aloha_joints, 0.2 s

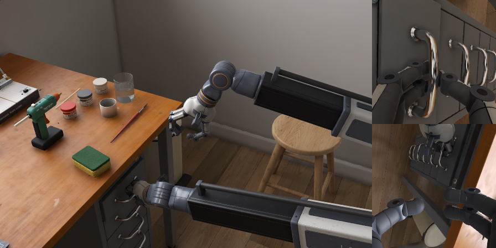R joints -11 102 195 5 -74 -10, 752 -18 769, 44 17 -88, 83 31 47, 22, tips 0 -20 129, 12 19 131, -12 19 130. L joints -1 76 259 37 -32 -32, 884 81 545, 71 -33 -62, -66 0 -75, 0, tips 0 4 142, 12 -4 146, -12 1 143. Torso joints 351. Camera 246 863 1570, 39 -70 -60, -88 -48 -2
[-0.013, 1.329, 0.259, 0.641, -0.567, -0.558, 0.00, 0.000, 0.004, 0.142, 0.012, -0.004, 0.146, -0.012, 0.001, 0.143, -0.187, 1.776, 0.195, 0.084, -1.288, -0.174, 0.17, 0.000, -0.020, 0.129, 0.012, 0.019, 0.131, -0.012, 0.019, 0.130, 0.351]

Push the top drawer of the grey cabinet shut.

[-0.013, 1.335, 0.268, 0.632, -0.563, -0.559, 0.00, 0.000, -0.017, 0.128, 0.012, 0.007, 0.140, -0.012, 0.013, 0.137, -0.187, 1.777, 0.194, 0.084, -1.288, -0.174, 0.18, 0.000, -0.021, 0.130, 0.012, 0.019, 0.130, -0.012, 0.019, 0.130, 0.351]
